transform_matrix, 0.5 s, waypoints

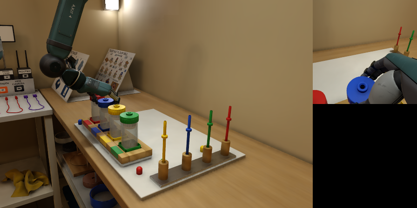R 460 30 152, 41 48 -78, 76 -65 0, 52, tips 14 13 124, 22 79 126, 4 80 125. Base. Camera 137 -797 418, 53 80 -30, 84 -55 2
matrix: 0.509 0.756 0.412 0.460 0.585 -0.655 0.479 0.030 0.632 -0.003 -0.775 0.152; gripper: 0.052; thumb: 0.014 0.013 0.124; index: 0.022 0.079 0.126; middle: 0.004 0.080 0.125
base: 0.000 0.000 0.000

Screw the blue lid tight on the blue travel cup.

matrix: 0.508 0.761 0.403 0.460 0.593 -0.648 0.478 0.031 0.625 -0.004 -0.780 0.152; gripper: 0.057; thumb: 0.014 0.009 0.124; index: 0.022 0.082 0.126; middle: 0.004 0.083 0.125
